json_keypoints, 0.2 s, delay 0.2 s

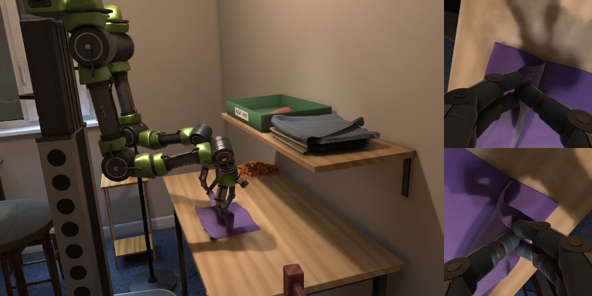R 453 -193 100, -22 -3 -98, -67 -72 17, 0, tips 0 -7 146, 12 4 147, -12 3 147. L 416 18 99, -22 -3 -98, 90 37 -21, 0, tips 0 8 145, 12 -4 147, -12 -6 147. Base. Camera 322 -1433 670, 11 96 -27, 99 -13 -6
{"right": {"points": [478.5, -190.0, 216.6, 459.5, -186.2, 97.8, 446.0, -200.5, 101.2], "thumb": [0.0, -7.4, 145.7], "index": [11.5, 3.7, 146.8], "middle": [-11.5, 3.4, 147.2]}, "left": {"points": [442.4, 21.6, 215.7, 425.2, 21.8, 96.6, 407.1, 14.3, 100.8], "thumb": [0.0, 7.7, 145.3], "index": [11.5, -4.4, 147.1], "middle": [-11.5, -5.5, 146.8]}, "base": [0.0, 0.0, 0.000]}

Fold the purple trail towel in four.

{"right": {"points": [505.3, -185.7, 185.0, 475.8, -183.5, 68.3, 462.5, -198.0, 73.1], "thumb": [0.0, 6.4, 139.1], "index": [11.5, -7.3, 141.3], "middle": [-11.5, -8.8, 141.5]}, "left": {"points": [469.3, 26.3, 184.9, 441.3, 24.2, 67.8, 423.7, 16.9, 73.8], "thumb": [0.0, -5.6, 139.1], "index": [11.5, 7.3, 141.7], "middle": [-11.5, 5.6, 141.5]}, "base": [0.0, 0.2, 0.000]}
